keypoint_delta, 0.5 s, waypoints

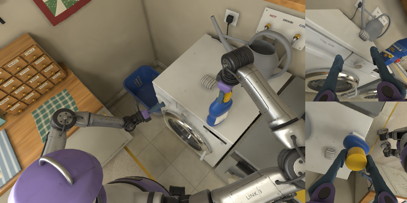R 181 642 363, 0 100 1, -67 1 -75, 47. L -118 862 456, 83 13 54, 40 -82 -41, 74. Camera 1746, -16 86 48, 98 18 0

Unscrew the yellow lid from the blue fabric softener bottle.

R500504502441500503560499492 L466600527452503570504491491
